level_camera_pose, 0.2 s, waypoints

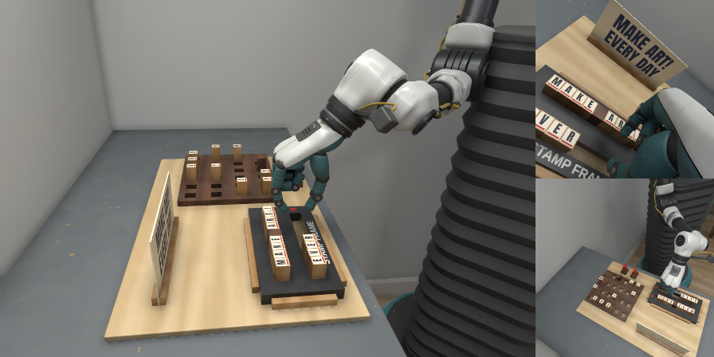R 56 305 519, 1 100 1, -99 1 -12, 16, tips 15 25 124, 15 69 125, 6 43 74, -10 40 66, -22 40 59. Base. Camera 387, 1 45 89, 100 -3 0
R514576380501600501401501488016t500500500i500500500m500500500r500500500l500500500 B500500500

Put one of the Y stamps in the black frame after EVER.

R510576391501600501401501488016l501499500
